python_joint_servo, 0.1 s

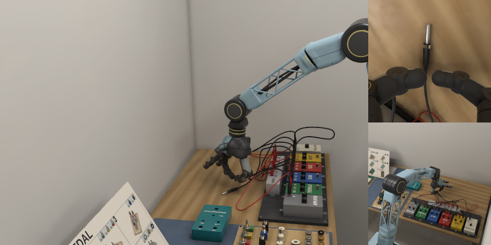R joints -6 29 -9 98 2 48 25, 761 -24 48, 10 -5 -99, 88 -47 11, 6, tips 0 -16 158, 30 125 157, 0 13 160, -30 120 161. Torso joints 320. Base. Camera 241 1500 722, 41 -87 -27, -91 -41 -5
arm.servo_j([-0.102, 0.500, -0.157, 1.703, 0.040, 0.846, 0.433])
arm.gripper.move(0.006)
arm.move_thumb(0.000, -0.016, 0.158)
arm.move_index(0.030, 0.125, 0.157)
arm.move_middle(0.000, 0.013, 0.160)
arm.move_ring(-0.030, 0.120, 0.161)
torso.move(0.320)
base.move(0.000, 0.000, 0.000)

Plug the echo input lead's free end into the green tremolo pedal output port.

arm.servo_j([-0.103, 0.507, -0.161, 1.731, 0.035, 0.802, 0.434])
arm.move_thumb(0.000, -0.016, 0.157)
arm.move_ring(-0.030, 0.124, 0.158)
